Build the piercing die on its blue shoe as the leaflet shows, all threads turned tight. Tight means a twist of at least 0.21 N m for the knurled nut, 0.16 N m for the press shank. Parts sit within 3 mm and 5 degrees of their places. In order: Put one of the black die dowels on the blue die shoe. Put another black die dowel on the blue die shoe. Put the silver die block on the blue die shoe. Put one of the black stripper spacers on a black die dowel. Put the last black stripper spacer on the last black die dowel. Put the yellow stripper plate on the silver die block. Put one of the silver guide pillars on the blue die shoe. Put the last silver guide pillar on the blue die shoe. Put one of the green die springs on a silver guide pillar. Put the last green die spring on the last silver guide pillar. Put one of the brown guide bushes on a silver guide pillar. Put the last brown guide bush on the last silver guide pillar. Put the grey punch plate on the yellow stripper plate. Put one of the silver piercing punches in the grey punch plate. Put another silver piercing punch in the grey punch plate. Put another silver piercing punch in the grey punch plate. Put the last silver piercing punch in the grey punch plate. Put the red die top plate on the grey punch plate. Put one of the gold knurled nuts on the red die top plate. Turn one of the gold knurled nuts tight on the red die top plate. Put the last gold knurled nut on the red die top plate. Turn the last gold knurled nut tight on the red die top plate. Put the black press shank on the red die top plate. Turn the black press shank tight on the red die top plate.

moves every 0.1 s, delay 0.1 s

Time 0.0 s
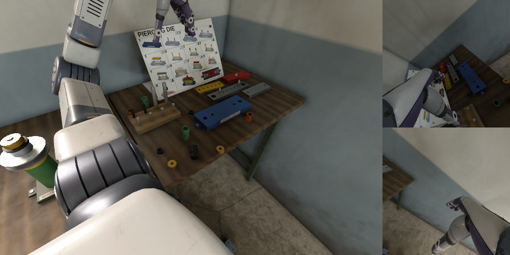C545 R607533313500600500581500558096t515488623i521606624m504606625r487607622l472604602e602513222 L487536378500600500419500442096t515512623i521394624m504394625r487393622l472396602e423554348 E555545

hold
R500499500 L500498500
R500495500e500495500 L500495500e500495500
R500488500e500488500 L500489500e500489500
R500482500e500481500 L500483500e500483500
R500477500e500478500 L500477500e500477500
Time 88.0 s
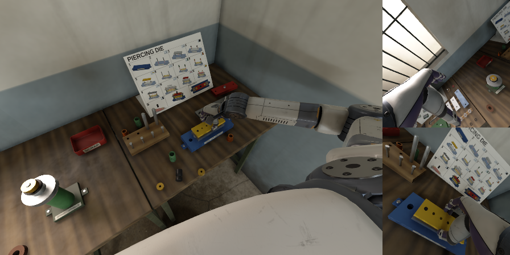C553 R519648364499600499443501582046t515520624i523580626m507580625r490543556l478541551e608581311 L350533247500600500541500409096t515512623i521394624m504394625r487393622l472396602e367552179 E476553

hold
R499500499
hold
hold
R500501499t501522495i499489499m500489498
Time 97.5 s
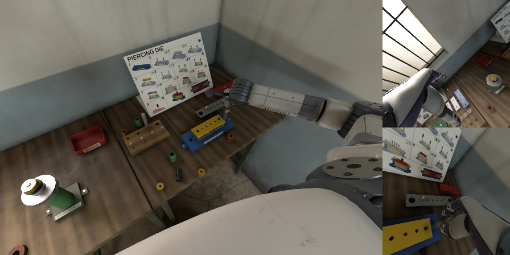C553 R538638379502600502509498600007t515534624i524554625m506557625r490543556l478542551e608580312 L350533247500600500541500409096t515512623i521394624m504394625r487393622l472396602e367552179 E476553

R500505500
hold
hold
R500500500
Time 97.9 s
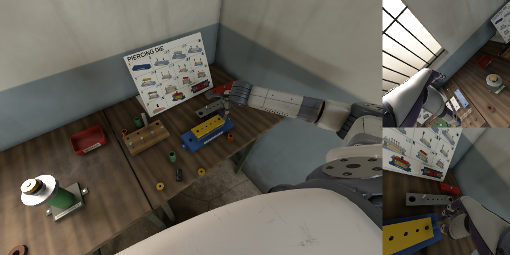C553 R538640379502600502509498600007t515534624i524554625m506557625r490543556l478542551e607581312 L350533247500600500541500409096t515512623i521394624m504394625r487393622l472396602e367552179 E476553

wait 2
Rt500507498i499497499m500495498
Rt500501500i500499500m500499500
Rt500498500i500502500m500502500
Rt500496500i500504500m500504500
Rt500493500i501511500m500509500r500499501l500499501
Rt500489500i500516500m500512500r500499502l501498503
Rt500494500i499512500m500508500r500498506l500498505
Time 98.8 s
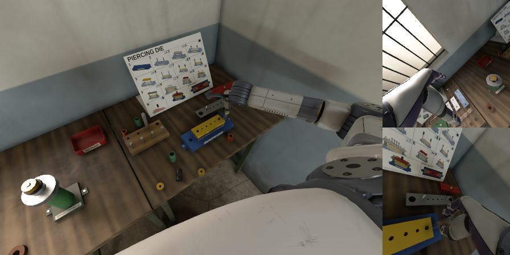C553 R538640379502600502509498600017t515529624i524559625m506562626r490543556l478541551e607581312 L350533247500600500541500409096t515512623i521394624m504394625r487393622l472396602e367552179 E476553

Ri499505500r500499504
Rr500499506l500500502
Rr500499505l501500502
Rr500499503
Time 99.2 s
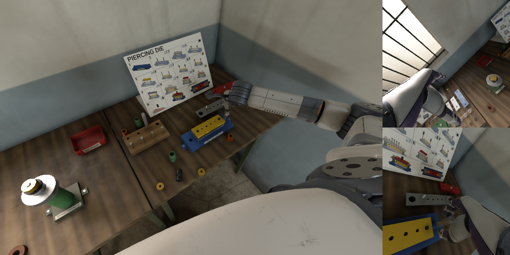C553 R538640379502600502509498600033t515523624i524570625m506570626r490541562l478539556e607581312 L350533247500600500541500409096t515512623i521394624m504394625r487393622l472396602e367552179 E476553

Rr500500502l500500502
R500499500l500500502
hold
R500494500
R500482500
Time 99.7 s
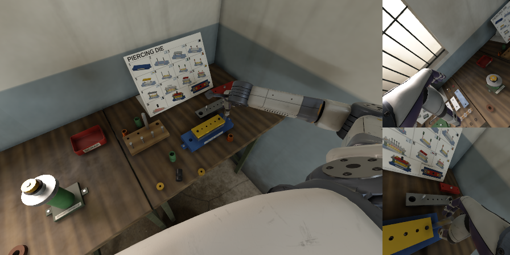C553 R538640379502600502509498600032t515523624i524570625m506570626r490540566l479539559e607581312 L350533247500600500541500409096t515512623i521394624m504394625r487393622l472396602e367552179 E476553

R499467500
R496454500500499500500
R487451498500496500500
R471461496499492500500
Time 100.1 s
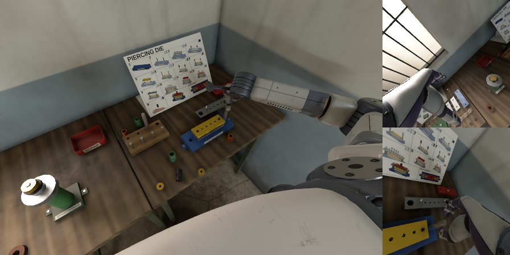C553 R538629379502600502509497600032t515523624i524570625m506570626r490540566l479539559e608578313 L350533247500600500541500409096t515512623i521394624m504394625r487393622l472396602e367552179 E476553

R456477494499488500500e477507520
R445491493499485500500
R442499493500484500500
R441503492499484500500
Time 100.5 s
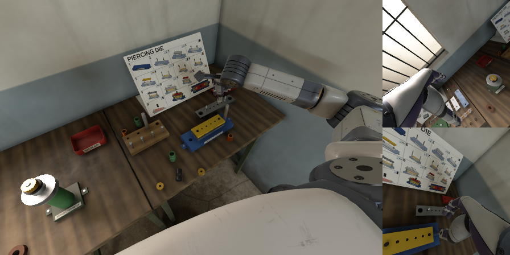C553 R524618377502600502495498600032t515523624i524570625m506570626r490540566l479539559e601579319 L350533247500600500541500409096t515512623i521394624m504394625r487393622l472396602e367551179 E476553

R442504492499484500500
R442504492499484500500
R442504492500484501500
R442503492500484501500e461508514
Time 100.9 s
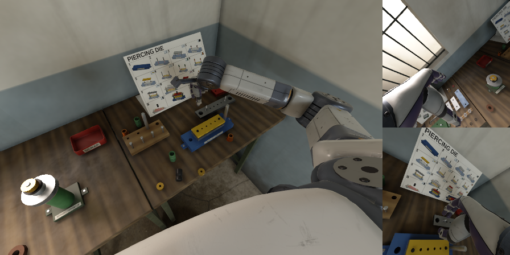C553 R501619374502600501474499596032t515523624i524570625m506570626r490540566l479539559e586586326 L350533247500600500541500409096t515512623i521394624m504394625r487393622l472396602e367551179 E476553

R443504492500484501500e460505513
R442503492500484501500
R442504492499484501500
R442503492499484501500
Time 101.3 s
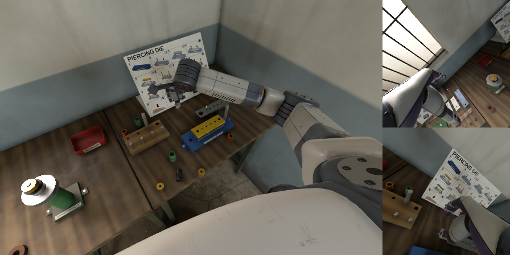C553 R479621371501600501454500589032t515523624i524570625m506570626r490540566l479539559e570589331 L350533247500600500541500409096t515512623i521394624m504394625r487393622l472396602e367552179 E476553

R442503493500484500500
R444504493500485500500
R451507493500487501500
R467513495500491501500
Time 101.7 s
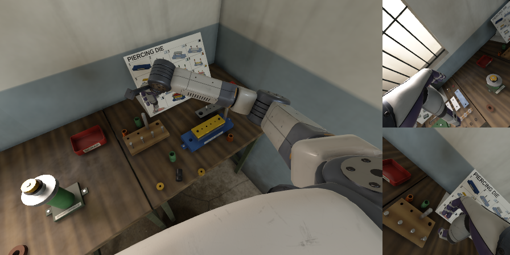C553 R456622368501600500436501577032t515523624i524570625m506570626r490540566l479539559e552590334 L350533247500600500541500409096t515512623i521394624m504394625r487393622l472396602e367551179 E476553

R483516497500495501500e488503498
R494512499
hold
hold
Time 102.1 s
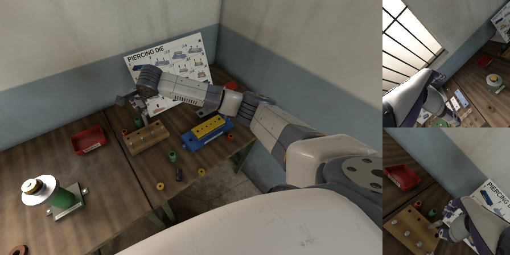C553 R447627366500600500429500571032t515523624i524570625m506570626r490540566l479539559e545591333 L350534247500600500541500409096t515512623i521394624m504394625r487393622l472396602e367552179 E476553

hold
R500513500
R500526500
R501535499
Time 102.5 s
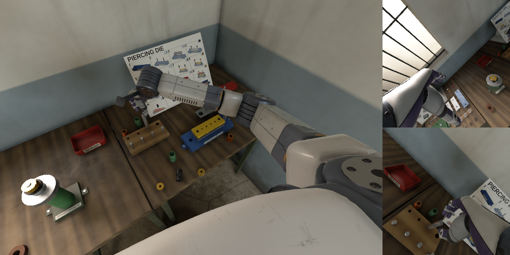C553 R447628366500600500430500571032t515523624i524570625m506570626r490540566l479539559e546592333 L350534247500600500541500409096t515512623i521394624m504394625r487393622l472396602e367552179 E476553

R501531500
R500521500
hold
hold
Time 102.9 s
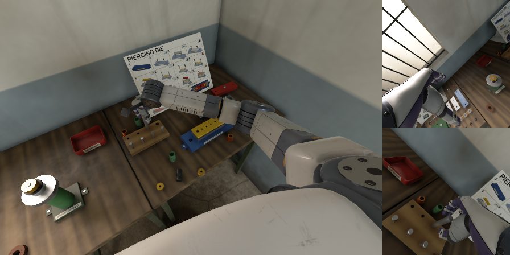C553 R447640366500600500430500571032t515523624i524570625m506570626r490540566l479539559e546597330 L350533247500600500541500409096t515512623i521394624m504394625r487393622l472396602e367552179 E476553

hold
hold
Rt500505500i500495500m500494499
hold
Ri500494500m500494500
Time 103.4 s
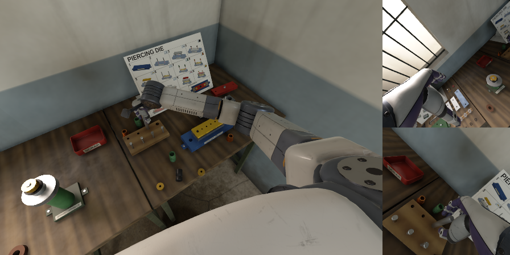C553 R447641366500600500430500571027t515525624i524567626m506567625r490540566l479539559e546597330 L350533247500600500541500409096t515512623i521394624m504394625r487393622l472396602e367552179 E476553

Rt500504500i500494500m500495500
Rt500504500i500494500m500495500
Rt500504500i500494500m500495500
Rt500504500i500494500m500495500
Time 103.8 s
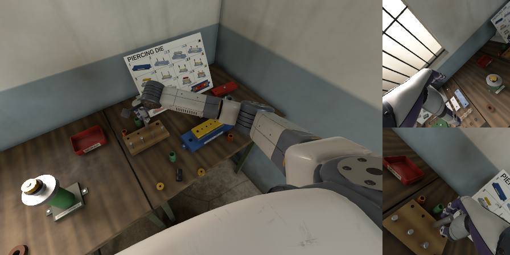C553 R447641366500600500430500571015t515530624i524560626m506561625r490540566l479539559e546597330 L350534247500600500541500409096t515512623i521394624m504394625r487393622l472396602e367552179 E476553

Rt500504500i500494500m500495500
Rt500499500i500493500m500497500
Rt501504499i499497499m500498499r500500499
Rt501510497i498497498m500497498r500500497l500500498
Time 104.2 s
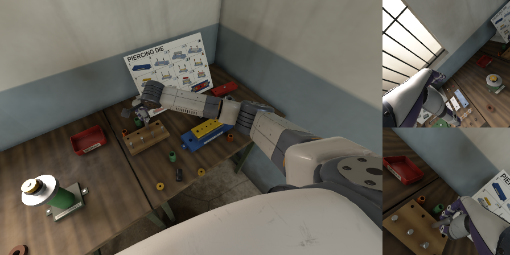C553 R447640366500600500430500571010t515531625i525554627m506557626r490540566l479539559e546597330 L350534247500600500541500409096t515512623i521394624m504394625r487393622l472396602e367552179 E476553

Rt502515495i498496496m500495497l501500497
R500492500t502511497i500499498m500498499r500500497
R500477500r500500497l501501498
R506461498t501509498i499496498m499496498r500500497l501500498
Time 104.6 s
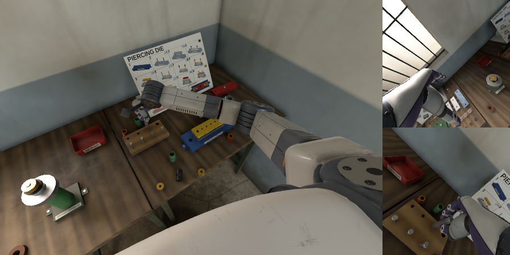C553 R447639366500600500430500571008t515533624i524556626m507557625r490540563l479539556e546597330 L350534247500600500541500409096t515512623i521394624m504394625r487393622l472396602e367552179 E476553

R517453494t500509497i498494497m499494497r500500497l500500498e517482511
R533460490t500510497r500500497l500500498e532484508
R547476486t501511497l500500498
R556492483i499494498r500501498l500501498
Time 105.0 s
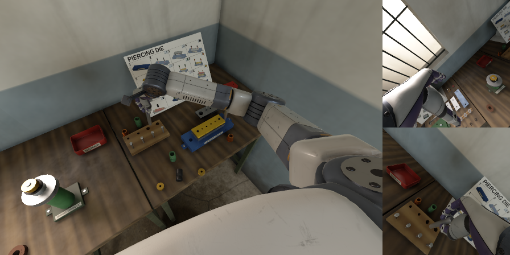C553 R455624364500600500430499571008t515533624i524555625m506557625r490540559l479540554e552591333 L350534247500600500541500409096t515512623i521394624m504394625r487393622l472396602e368552179 E476553

R560499481
R560500481r499501498l500501499
R560501481
R558505481
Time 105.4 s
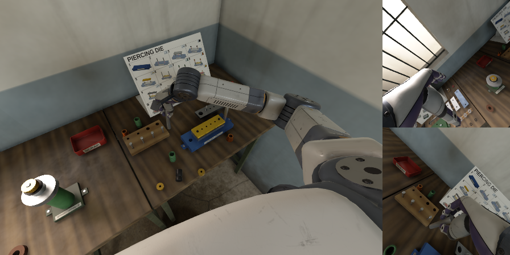C553 R478623357499600500430499571007t515534624i524555625m506557625r490541557l479541552e574590329 L350534247500600500541500409096t515512623i521394624m504394625r487393622l472396602e367552179 E476553

R555511482t500511496r500502499l500501499
R544519486
R526525492
R510524496e511500492
